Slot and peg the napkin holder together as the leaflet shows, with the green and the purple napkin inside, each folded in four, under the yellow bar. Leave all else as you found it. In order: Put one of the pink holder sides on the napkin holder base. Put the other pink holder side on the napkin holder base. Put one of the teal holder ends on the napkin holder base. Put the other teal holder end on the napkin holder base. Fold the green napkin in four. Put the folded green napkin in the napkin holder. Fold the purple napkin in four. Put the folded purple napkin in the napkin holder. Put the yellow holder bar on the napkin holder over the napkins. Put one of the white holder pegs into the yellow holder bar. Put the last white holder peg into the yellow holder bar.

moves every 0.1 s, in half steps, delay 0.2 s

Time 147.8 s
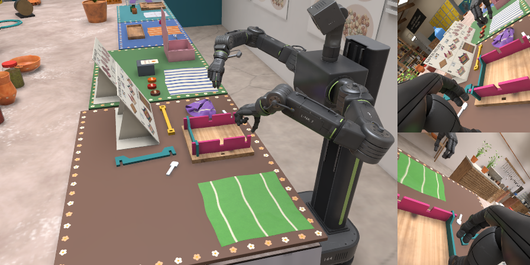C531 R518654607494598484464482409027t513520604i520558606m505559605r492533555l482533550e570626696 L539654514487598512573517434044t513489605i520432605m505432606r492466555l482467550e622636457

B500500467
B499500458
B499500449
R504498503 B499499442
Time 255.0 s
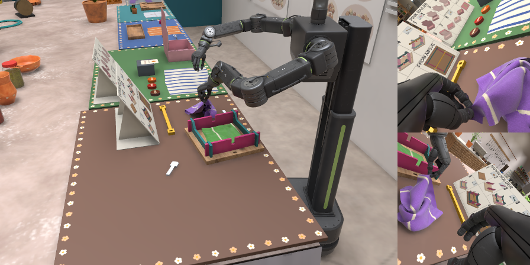C531 R497669699492599488447486417034t512516604i520563605m505563605r492533556l482533550e582619742 L504684631500600500591500458000t516461603i520449604m505461605r492464547l482465543e551636549

L476424535506502511500
L476416537506502511500
L476412537506502512500e481462533
L480412535506502512500e482458530
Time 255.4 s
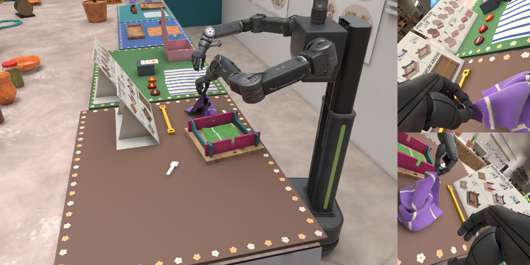C531 R497669699492599488447486417034t512516604i520563605m505563605r492533556l482533550e582619742 L500674636495600502590505457000t516461603i520449604m505461605r492464547l482465543e548632554

Re494496497 L482410534506504512500
L484410533506504512500
L486410530506504512500
L490422523506504511500
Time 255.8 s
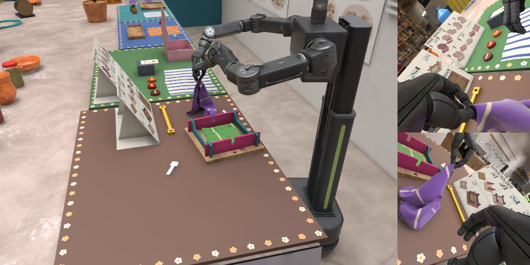C531 R497669699492599488447486417034t512516604i520563605m505563605r492533556l482533550e582619742 L496660642489599505589512457000t516461603i520449604m505461605r492464547l482465543e546626557

L493438517505504509500
L496462509
L499482503502500504500
hold
